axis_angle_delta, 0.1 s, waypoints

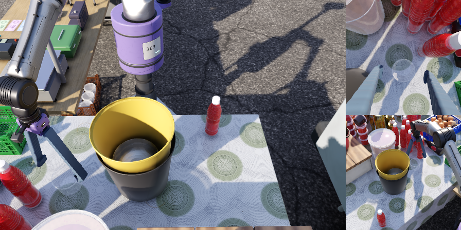R 554 -747 143, 0 -1 -100, -87 -50 0, 165. Camera 1262 -748 1086, -52 41 -75, 63 78 0

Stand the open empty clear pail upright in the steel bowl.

position: -0.1 -0.2 -3.4; rotation: 0.83 0.52 -0.18 0.1
